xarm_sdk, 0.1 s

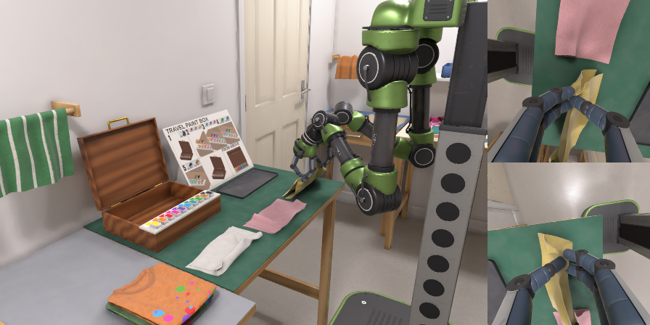R 373 -115 88, 0 0 -100, -100 5 0, 0, tips 0 -12 143, 12 0 145, -12 -1 145. L 379 62 88, 0 0 -100, 100 9 0, 0, tips 0 10 142, 12 0 145, -12 -1 146. Base. Camera -171 1306 640, 52 -78 -34, -84 -55 -2
right.set_servo_cartesian([373.0, -114.6, 88.2, -180.0, 0.0, -92.8])
right.set_gripper_position(0)
right.move_thumb(0.0, -12.2, 143.2)
right.move_index(11.5, 0.3, 145.2)
right.move_middle(-11.5, -0.8, 144.8)
left.set_servo_cartesian([378.6, 62.1, 88.0, 179.8, -0.2, 95.3])
left.set_gripper_position(0)
left.move_thumb(0.0, 9.7, 141.8)
left.move_index(11.5, 0.1, 145.1)
left.move_middle(-11.5, -0.5, 145.9)
base.move(0.0, 0.0, 0.0)

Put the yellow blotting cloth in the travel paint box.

right.set_servo_cartesian([397.6, -113.8, 120.6, -180.0, 0.0, -92.7])
right.move_thumb(0.0, 11.2, 130.3)
right.move_index(11.5, -19.0, 133.6)
right.move_middle(-11.5, -19.3, 133.9)
left.set_servo_cartesian([402.0, 62.1, 120.5, 179.9, -0.3, 95.3])
left.move_thumb(0.0, -10.8, 130.3)
left.move_index(11.5, 18.9, 133.4)
left.move_middle(-11.5, 19.4, 133.3)
base.move(-0.1, 0.1, 0.0)
